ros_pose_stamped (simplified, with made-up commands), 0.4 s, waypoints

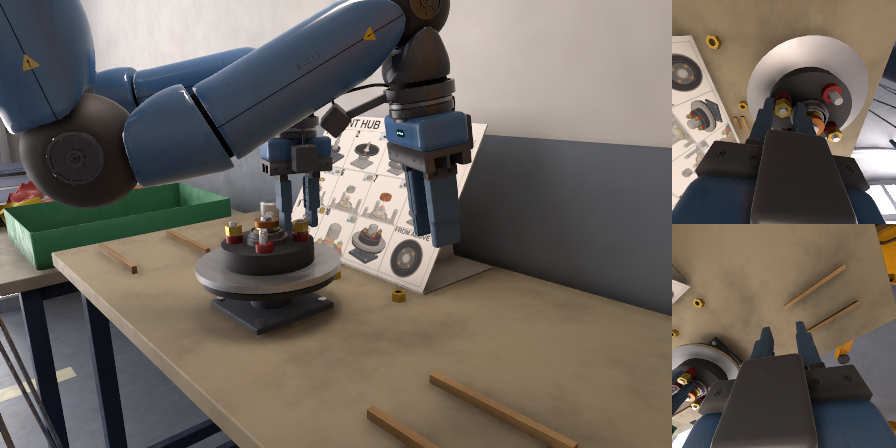R 463 -392 187, 14 -6 -99, -42 -91 0, 34. L 484 -116 141, -1 0 -100, -96 29 0, 30. Base. Camera 32 -736 341, 62 74 -26, 76 -65 -2
right_pose: {position: {x: 0.4626, y: -0.3923, z: 0.1865}, orientation: {x: 0.974, y: -0.212, z: 0.076, w: 0.016}}
right_gripper: {position: 0.0338}
left_pose: {position: {x: 0.4835, y: -0.1165, z: 0.1408}, orientation: {x: 0.594, y: -0.805, z: 0.000, w: 0.003}}
left_gripper: {position: 0.0301}
base: {forward: 0.0000, left: 0.0000, turn_left: 0.000}

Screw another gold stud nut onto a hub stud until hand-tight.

right_pose: {position: {x: 0.4624, y: -0.3922, z: 0.1867}, orientation: {x: 0.974, y: -0.212, z: 0.076, w: 0.016}}
left_pose: {position: {x: 0.4824, y: -0.1206, z: 0.1432}, orientation: {x: 0.594, y: -0.805, z: 0.000, w: 0.003}}
base: {forward: 0.0001, left: 0.0000, turn_left: 0.000}
